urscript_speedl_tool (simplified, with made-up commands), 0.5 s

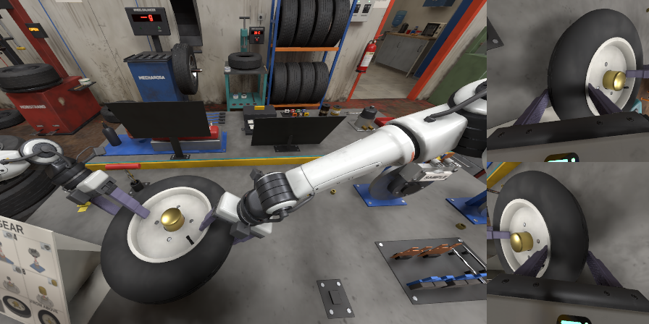R -67 465 201, -48 87 10, 85 49 -17, 92. L -337 464 255, 48 87 -10, 86 -49 -16, 92. Base. Head 0 43. Camera 1370, 0 68 73, 100 0 0

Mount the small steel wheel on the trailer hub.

right: speedl(in_tool([-0.001, 0.011, 0.018, 0.00, 0.00, 0.00]), a=5)
right: rq_move(91)
left: speedl(in_tool([0.000, -0.010, 0.019, 0.00, 0.00, 0.00]), a=5)
left: rq_move(91)
set_base([0.000, 0.000, 0.000])
set_head([0.00, 0.00])
